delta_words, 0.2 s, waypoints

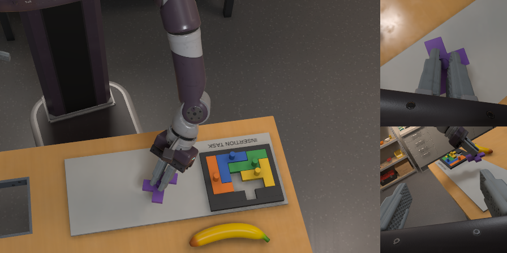R -372 1152 762, 98 14 -17, -20 18 -96, 94. L 2 1312 581, -34 82 -47, -81 0 58, 14. Camera 1414, 5 87 49, 100 -6 0

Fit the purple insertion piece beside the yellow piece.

R right 0 tipaway 0 L right 20 up 1 away 3 tipaway 1 ccw 9 close 14
